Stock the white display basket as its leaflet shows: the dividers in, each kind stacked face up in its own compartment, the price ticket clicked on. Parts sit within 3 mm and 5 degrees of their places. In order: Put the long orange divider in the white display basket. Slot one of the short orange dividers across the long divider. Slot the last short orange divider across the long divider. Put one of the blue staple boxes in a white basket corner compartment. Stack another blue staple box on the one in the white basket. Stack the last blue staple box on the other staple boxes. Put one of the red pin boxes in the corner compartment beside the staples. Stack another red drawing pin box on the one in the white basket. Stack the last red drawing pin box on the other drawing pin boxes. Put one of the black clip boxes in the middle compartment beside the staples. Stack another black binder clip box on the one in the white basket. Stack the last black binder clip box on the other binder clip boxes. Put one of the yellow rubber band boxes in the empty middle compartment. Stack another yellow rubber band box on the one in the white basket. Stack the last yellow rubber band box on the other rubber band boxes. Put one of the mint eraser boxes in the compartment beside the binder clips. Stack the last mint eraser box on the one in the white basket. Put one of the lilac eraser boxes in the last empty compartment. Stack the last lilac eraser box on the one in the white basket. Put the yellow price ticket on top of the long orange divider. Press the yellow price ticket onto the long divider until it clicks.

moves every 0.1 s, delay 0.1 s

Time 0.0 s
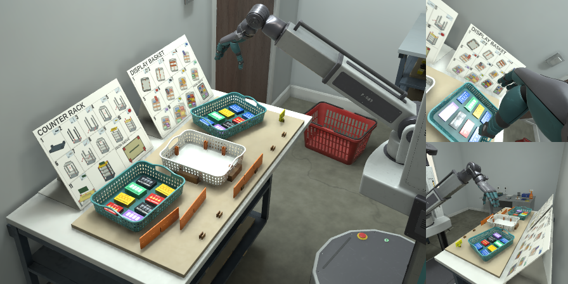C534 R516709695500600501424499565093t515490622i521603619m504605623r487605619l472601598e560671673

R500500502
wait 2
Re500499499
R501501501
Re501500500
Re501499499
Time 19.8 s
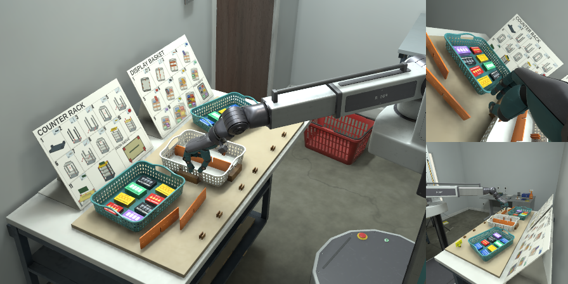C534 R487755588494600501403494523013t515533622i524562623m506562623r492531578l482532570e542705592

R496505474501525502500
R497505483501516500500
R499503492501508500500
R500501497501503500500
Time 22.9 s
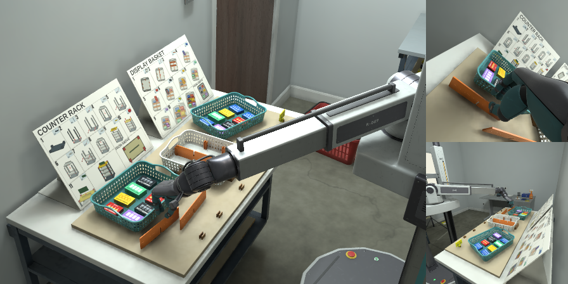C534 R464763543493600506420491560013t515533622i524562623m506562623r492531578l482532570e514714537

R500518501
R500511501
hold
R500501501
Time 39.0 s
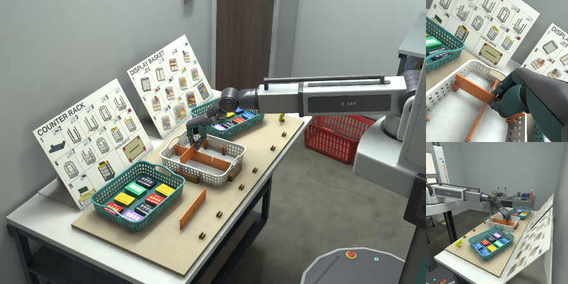C534 R485765637491599486413499549000t515540622i524553621m506553623r492529564l483531556e540713629

R500505502
R500505502t502514494
R500506501
R500506501
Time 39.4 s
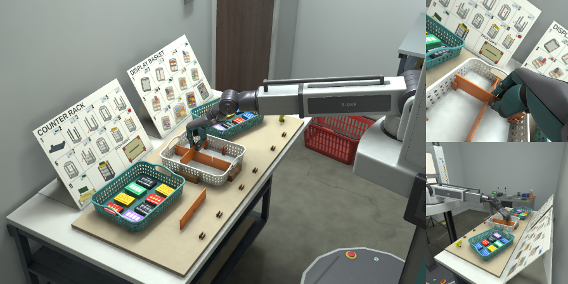C534 R485767637491599486413499549000t515539622i524553621m506553623r492529564l483531556e540715629

R500500501
hold
hold
hold
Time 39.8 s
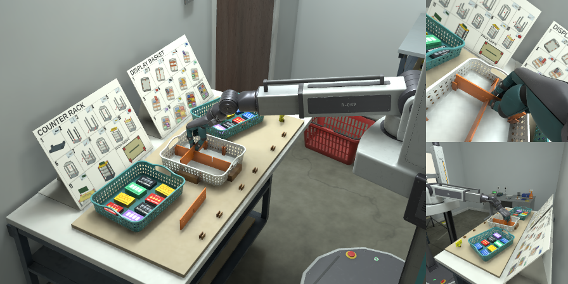C534 R485767637491599486413499549000t515540622i524553621m506553623r492529564l483531556e540715629

hold
R500500501
R500497501
R500493501
R500488501
R500484501
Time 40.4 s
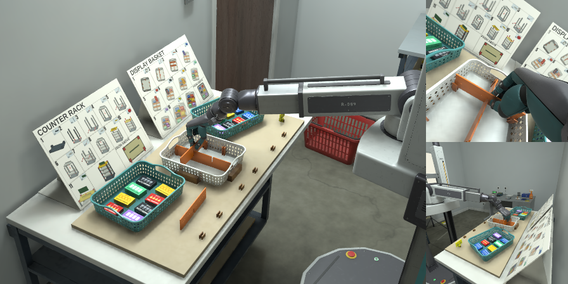C534 R485765637491599486413499549000t515540622i524553621m506553623r492529564l483531556e540713629

R500484501
R501487501
R500491501
hold
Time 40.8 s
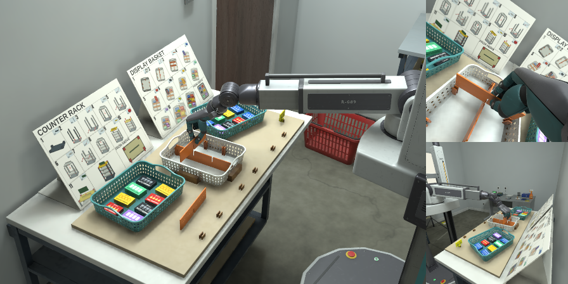C534 R485759637491599486413499549000t515540622i524553621m506553623r492529564l483531556e540708629

hold
hold
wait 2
R501501502
R501503502499500500500
